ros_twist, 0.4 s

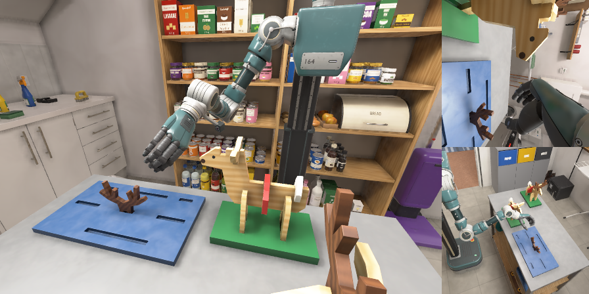R 577 -391 187, 35 -67 -65, 87 50 -4, 42, tips 15 18 125, 21 75 126, 4 75 125, -13 76 121, -27 78 109. Base. Camera 959 -106 425, -87 -27 -41, -29 96 0

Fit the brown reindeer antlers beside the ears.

twist: {linear: {x: 0.036, y: -0.110, z: -0.079}, angular: {x: 0.02, y: -0.04, z: -0.69}}
gripper: {position: 0.042}
thumb: {thumb_x: 0.000, thumb_y: 0.000, thumb_z: 0.000}
index: {index_x: 0.000, index_y: 0.000, index_z: 0.000}
middle: {middle_x: 0.000, middle_y: 0.000, middle_z: 0.000}
ring: {ring_x: 0.000, ring_y: 0.000, ring_z: 0.000}
little: {little_x: 0.000, little_y: 0.000, little_z: 0.000}
cmd_vel: {linear: {x: 0.000, y: 0.000}, angular: {z: 0.000}}
